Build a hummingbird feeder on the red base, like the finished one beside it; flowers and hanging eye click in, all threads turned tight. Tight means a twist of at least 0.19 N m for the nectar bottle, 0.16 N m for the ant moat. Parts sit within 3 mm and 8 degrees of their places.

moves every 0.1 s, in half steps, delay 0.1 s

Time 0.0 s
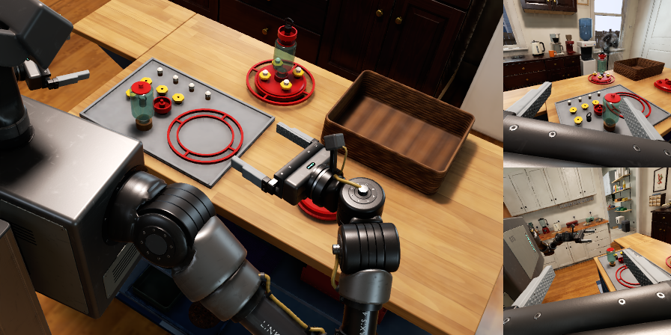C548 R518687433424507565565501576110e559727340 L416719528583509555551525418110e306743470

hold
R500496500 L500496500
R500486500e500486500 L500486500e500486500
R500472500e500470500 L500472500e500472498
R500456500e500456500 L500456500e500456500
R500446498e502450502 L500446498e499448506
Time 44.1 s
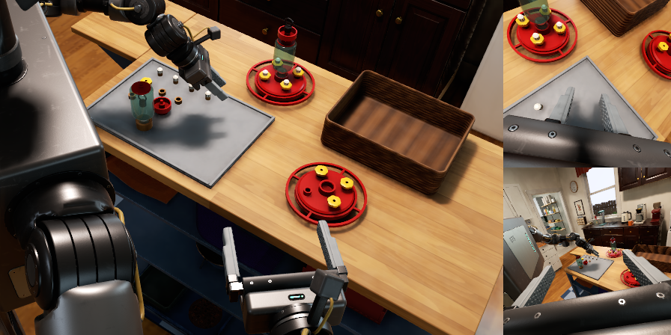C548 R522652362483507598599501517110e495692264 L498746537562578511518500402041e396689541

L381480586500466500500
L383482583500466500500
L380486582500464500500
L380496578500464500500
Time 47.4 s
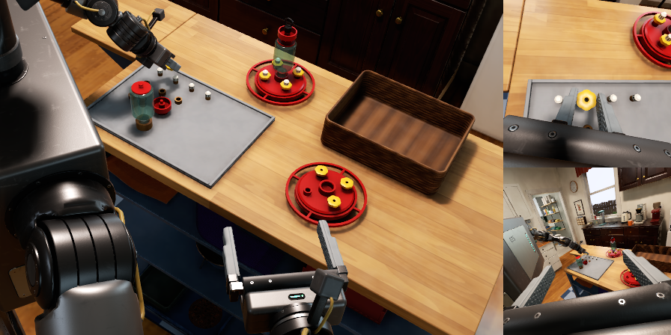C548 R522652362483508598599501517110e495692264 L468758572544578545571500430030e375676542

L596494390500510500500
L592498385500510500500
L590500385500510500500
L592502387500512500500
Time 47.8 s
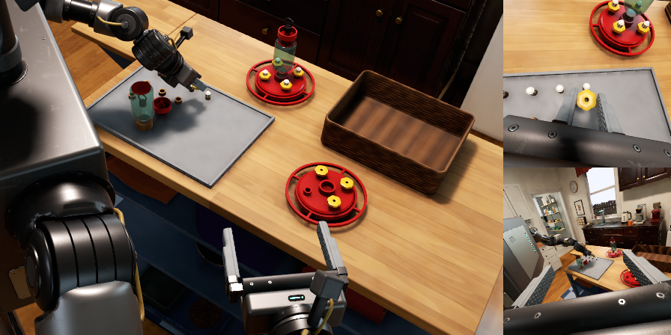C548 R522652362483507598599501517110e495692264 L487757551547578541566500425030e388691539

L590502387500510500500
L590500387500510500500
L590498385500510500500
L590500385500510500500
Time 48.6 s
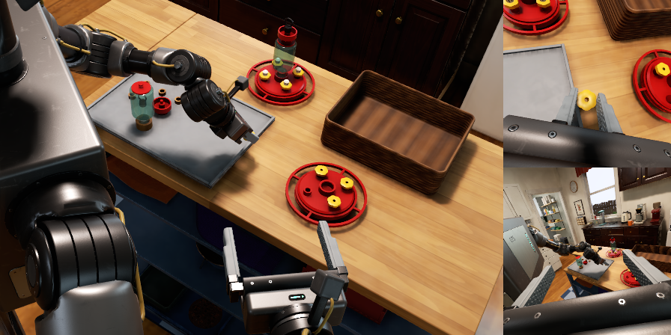C548 R522652362483508598599501517110e495692264 L522757507553578535555500416030e426714521

L590500385500510500500
L586498388500510500500e596498443
L576498399500510498500e582490449
L566498413500510498500e569488453
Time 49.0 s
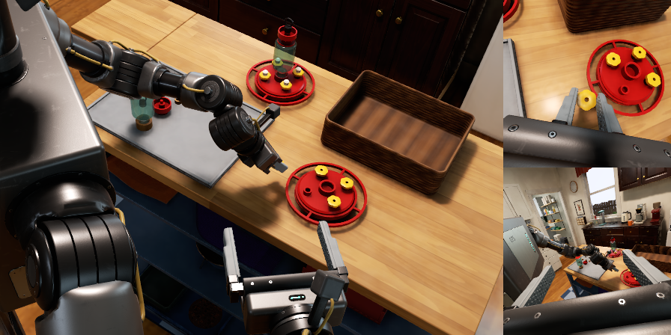C548 R522652362483507598599501517110e495692264 L539757485554578531549500413030e446716509

L550500436e553486466
L536500453500504500500e540488473
L518500477e522492486
Le510498496
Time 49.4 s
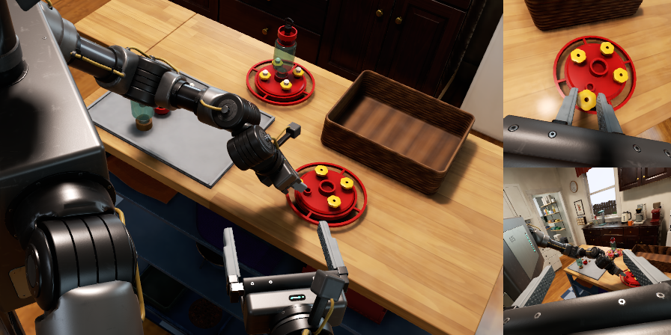C548 R522652362483507598599501517110e495692264 L548757473556578529546500411030e457713501

hold
hold
L500498500
hold
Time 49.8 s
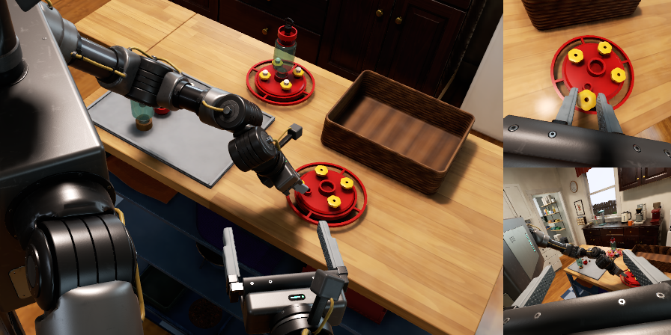C548 R522652362483507598599501517110e495692264 L549757472556578529546500411030e459713501

hold
L511506506
L524510512
L533512517500502500500
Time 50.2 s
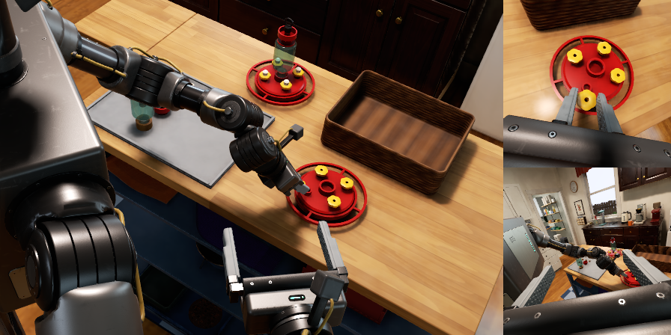C548 R522652362483507598599501517110e495692264 L550758473556578529546500411030e459713500

L531512515
L522510512
L511510506
L504512501
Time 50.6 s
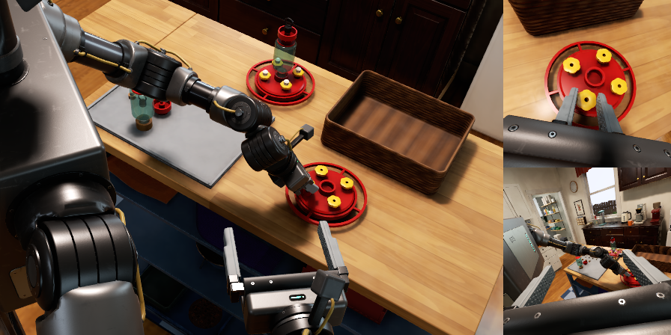C548 R523652362483507598599501517110e495692264 L555760475556578529545500411030e463709502

L500514500
L500518500
L498520500
L500520500
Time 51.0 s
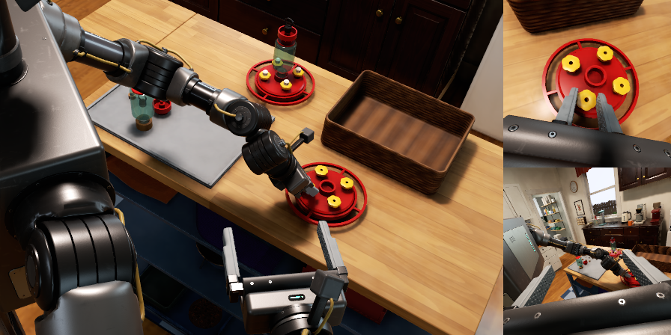C548 R522652362483507598599501517110e495692264 L556763475556578529545500411030e464708502

L498520502
hold
L500520502
hold
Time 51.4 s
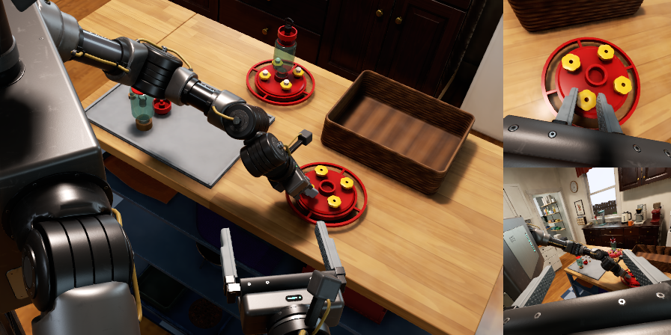C548 R522651361483507598599501517110e495692264 L556764475557577529545500411030e464707502

hold
L500510500498500502500
L498502500498500502510
L500500500498500502508
hold
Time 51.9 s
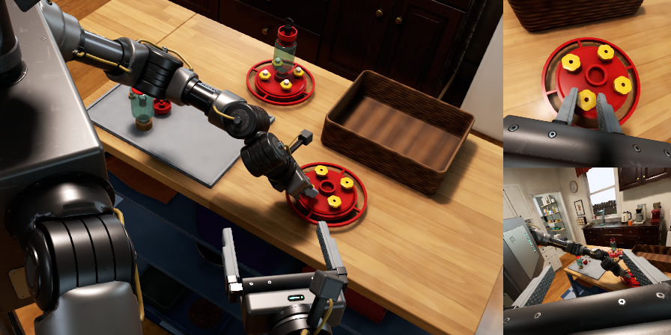C548 R522652362483507598599501517110e495692264 L556764475557577529545500411031e464707502

hold
L498494500
L496474501
L493450507500502500508
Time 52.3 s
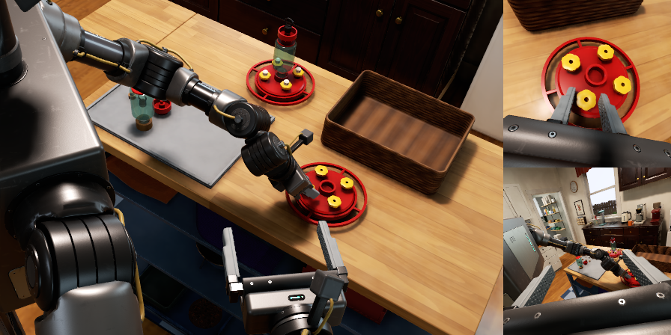C548 R522651362483507598599501517110e495692264 L555763475557577528545500411038e464708502

L479432528501508496500
L461426554503514491517
L442424573502516489500
L427424582496514490506
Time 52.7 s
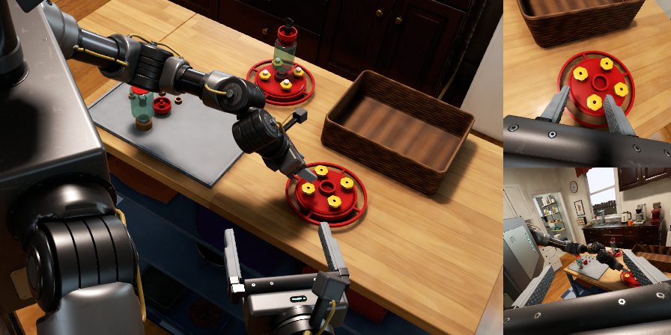C548 R523652361483507598599501517110e495692264 L551750482561575526540499408055e458708507

L412438576483500495500
L401452572469482499503e441492547
L400470558462466503500e465438577
L401480552459456507500e476388606
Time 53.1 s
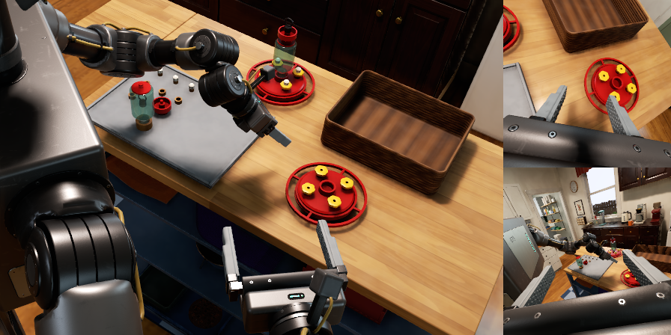C548 R522651362483507598599501517110e495692264 L533739496563575518542486410064e444709518

L402494544458450513500e479374603
L402500542456448516504e473384580
L405500537458446517500e469402564
L404500533460444517500e463410553
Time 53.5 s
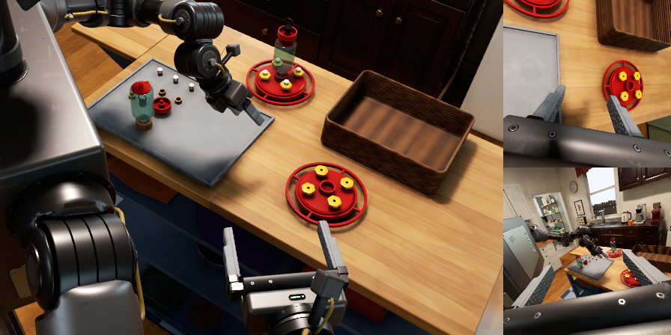C548 R522652362483507598599501517110e495692264 L515737504553584514569468435068e439689536

L406498531462442517500e459412546
L404498533464440516504e451412543
L405498535467440518500e450414537
L404498533469440520500e449418531
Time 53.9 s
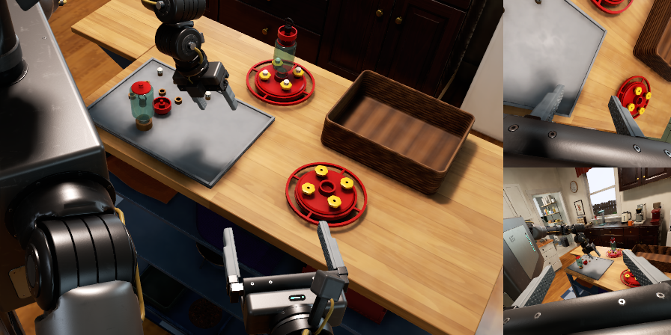C548 R522652362483507598599501517110e495692264 L497736511539591511590464474072e430672546

L406498533471438519500e447426523
L406496533475438519504e445426520
L406496533477438518500e442432514
L406496533479436520500e443446510
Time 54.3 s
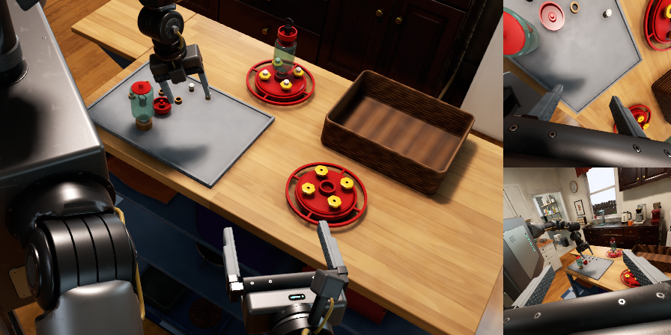C548 R522652362483507598599501517110e495692264 L479736517525597507595475518076e420657551

L408496532481438522500e444462506
L408496532485438521503e444468504
L418494529489444518500e450474503
Re500498500 L431496524491452516500e457476499
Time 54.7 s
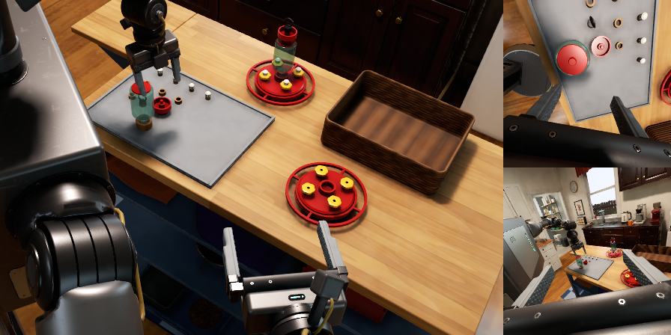C548 R522652362483507598599501517110e495692264 L463735523511599503584489554079e408648552

L448496517494464513500e469484499
L462498515496474511500e479492498
L477498508
hold
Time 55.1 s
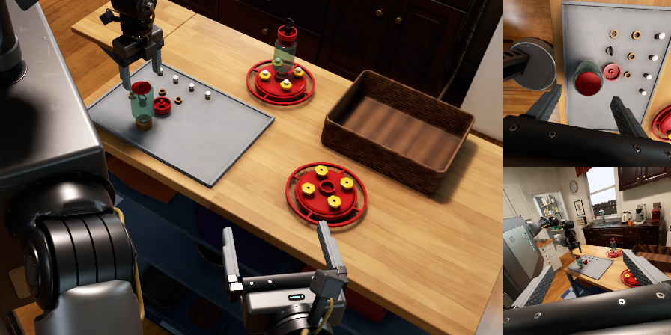C548 R522652362483507598599501517110e495692264 L451734527501600500566499575079e401645552

L500500500500500500500
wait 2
L499522504500500502500
L499544506
L497566507
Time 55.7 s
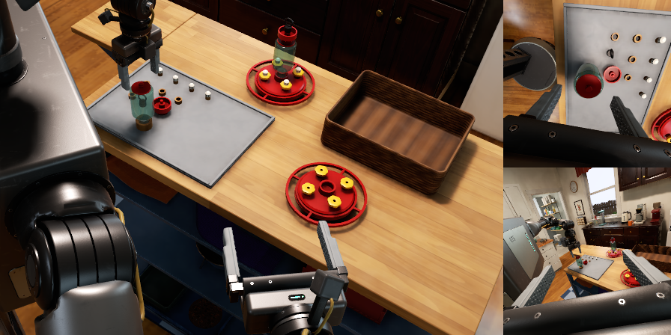C548 R522652362483507598599501517110e495692264 L451735527500600500565500576079e400646552

L499570504
L498564500
L500552498
L500536500
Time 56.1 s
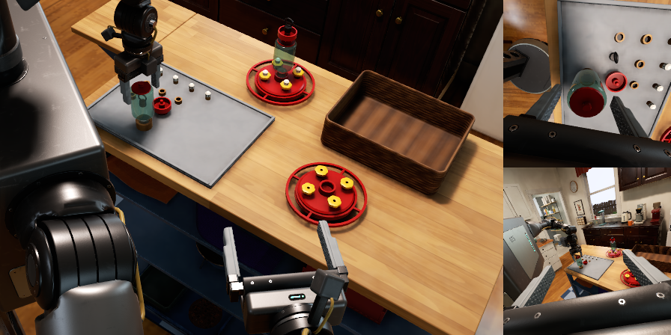C548 R522652362483508598599501517110e495692264 L451748528499600500565501576079e403651552

L500524500
L500512500
L500506500500498500460
L500500500500498500460
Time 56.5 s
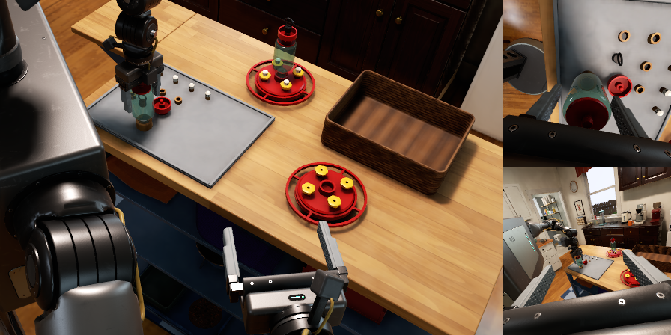C548 R522652362483507598599501517110e495692264 L451753528500600500565500576079e404654552

L500500500500500500460
L500498500500500500460
L500500500500500500490
L500500500500500500490
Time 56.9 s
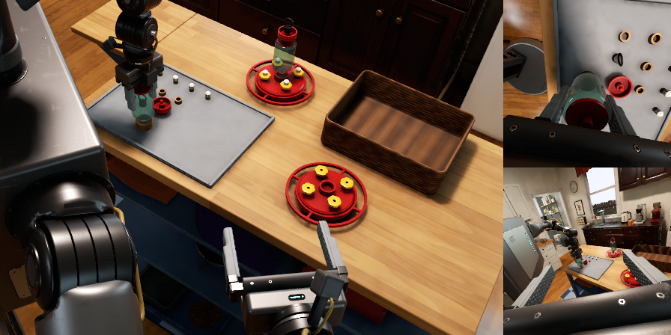C548 R522652362483507598599501517110e495692264 L451754528499600500565500576057e404654552

L500496500500500500490
L500474500
L506448499500498498500e496468501
L533434494502484500500e523462504
L567434486502466500500
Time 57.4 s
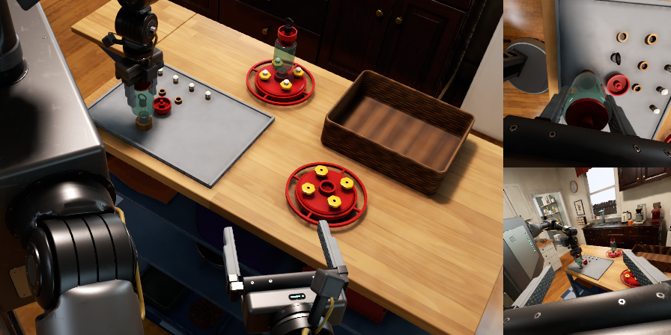C548 R522652362483508598599501517110e495692264 L451749528500600500565500576057e403652552

L600448480500450500500
L620464479500440500500
Re500498500 L628474478500434500500e626480480
L628476476500434500500e627468472
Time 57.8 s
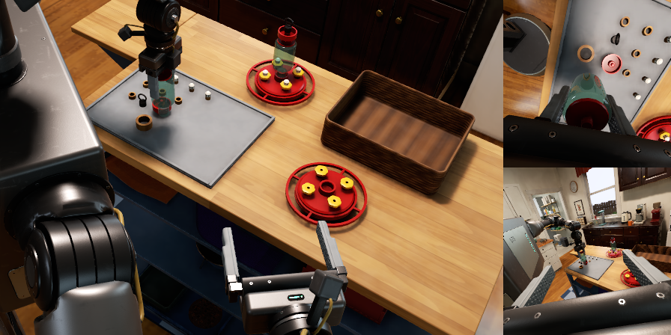C548 R522652362483507598599501517110e495692264 L467739525500600500540500592057e419647552

L626474476500434500500e623470462
L624474476500434500500e614470458
L625476474500434498500e609474450
L627478474502434498500e606484445
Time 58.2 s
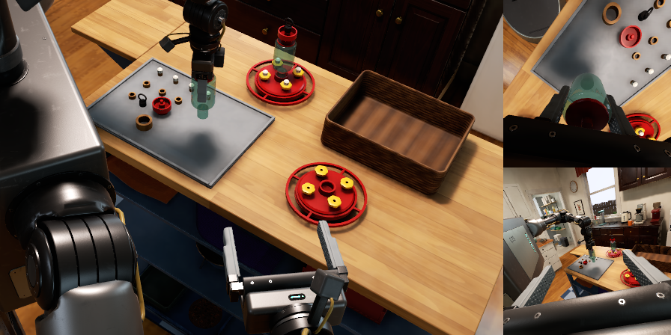C548 R522652362483508598599501517110e495692264 L492735520499600500496500600057e443641545

L623486470502434500500e605498437
L620492465500434500500e597508436
L619500459500434498500e597514426
L616506453502434498500
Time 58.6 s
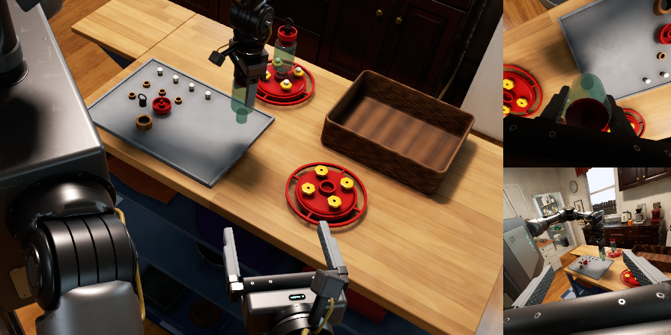C548 R522652362483508598599501517110e495692264 L516732514499600500454500589057e463640533

L609514449502434500500
L608518445502434500500
L602524444500438498500
L594528445502444498500
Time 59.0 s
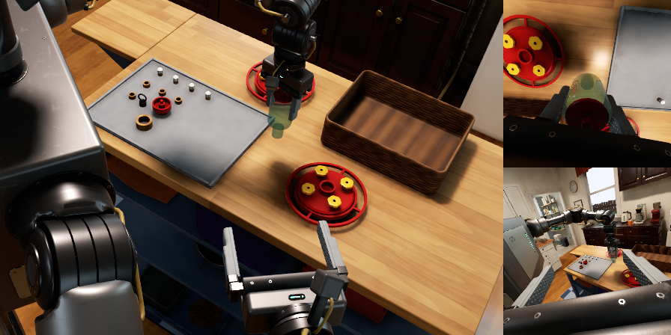C548 R522652362483508598599501517110e495692264 L538734505499600500420499560057e482645515

L571528453502454498500
L552524462502464500500
L527512481500480500500
hold
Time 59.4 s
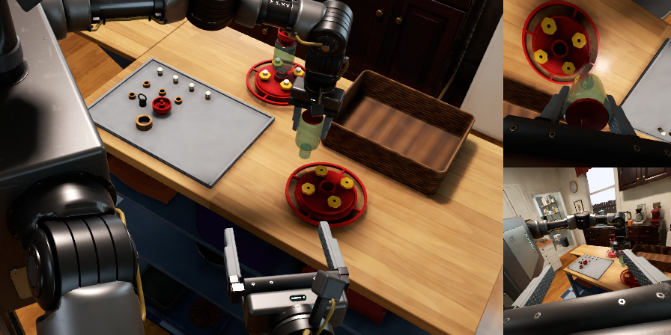C548 R523652362483507598599501517110e495692264 L553739495500600500405500531057e495654492

hold
L499500504
hold
hold
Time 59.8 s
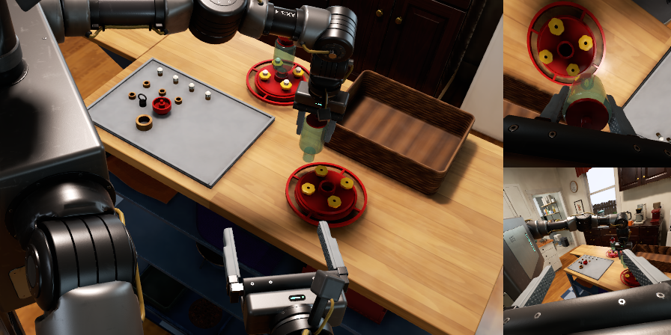C548 R522652362483508598599501517110e495692264 L554740494500600500404500528057e496655487

B500500495
B500500481
L500498498 B500500465
R497500496 B500500457
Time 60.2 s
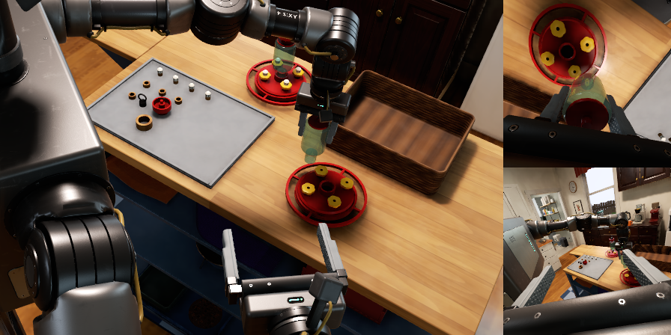C548 R522652360485508599599501515110e492692262 L556740492500600500404500530057e498655486

L501496494 B500500464
B500500481
R501498504 L499500504
hold
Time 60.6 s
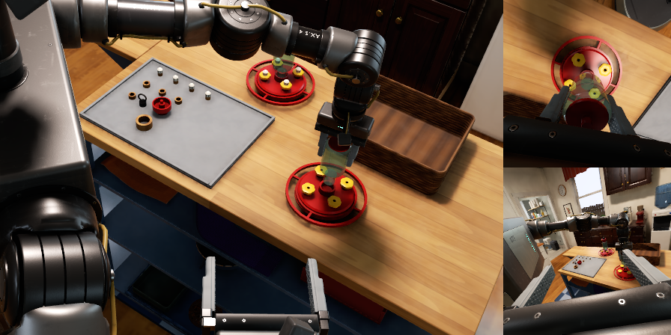C548 R518652349495507600600501505110e479692256 L566739476500600500408500539057e507655476

R500498510
hold
L499496496
hold
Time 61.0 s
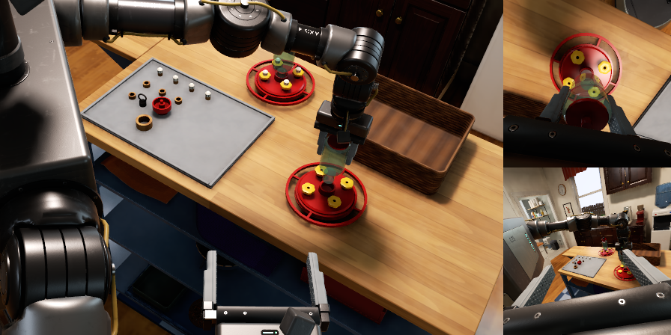C548 R518651351494508600600501506110e479692256 L565740479500600499408500539057e507655478

hold
hold
hold
hold
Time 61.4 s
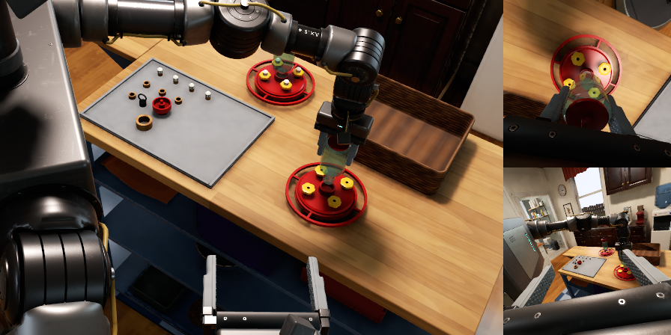C548 R518652350494507600600501506110e479692256 L565740478500600500408500539057e507655478

L500504498500504500500
L502510498500510500500
L502516498500510500500
L502514500500508500500
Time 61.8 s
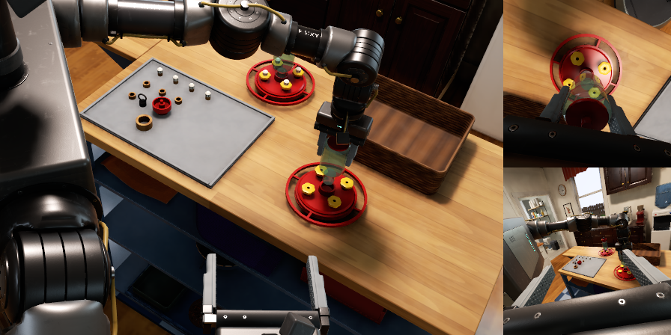C548 R518652350494507600600501506110e479692256 L565741478500600500409500541057e507656477

L500514500
L500512500500504500500
L498512500
L500514500
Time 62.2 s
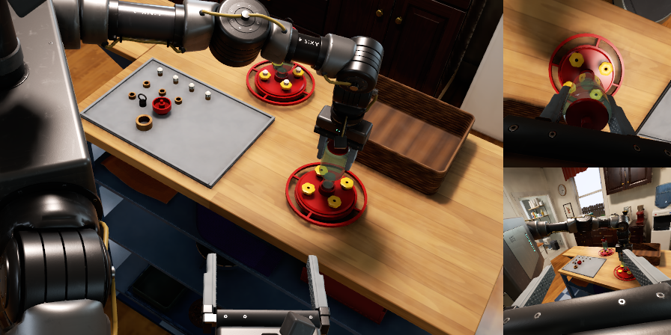C548 R518652350494508600600501506110e479692256 L566744478500600500411500545057e507658474

L500516500
L500516500
L500510500
hold
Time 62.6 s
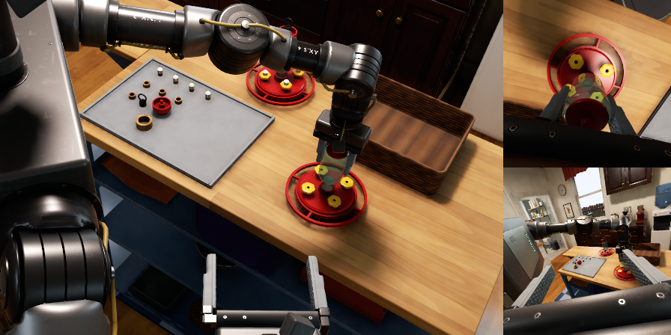C548 R518652350494507600600501506110e479692256 L566747478500600500411500545057e507661472

hold
L500504500500500500500
hold
hold
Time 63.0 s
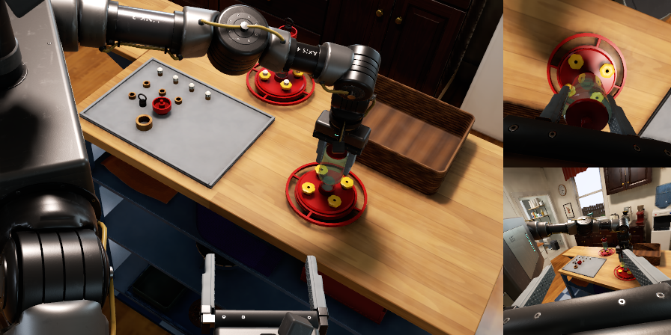C548 R518652350494507600600501506110e479692256 L566747478500600500411500545057e507661472

hold
L498506500500514500500
L498508500500540500500
L498508500500570502500
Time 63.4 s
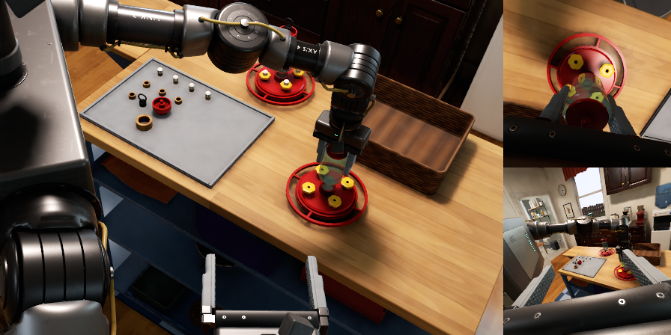C548 R518652350494507600600501506110e479692256 L566747478501600500413501550057e507661473

L498510500500594502500
L498510500500606502500
L498510500500612500500
L498510500500612502500
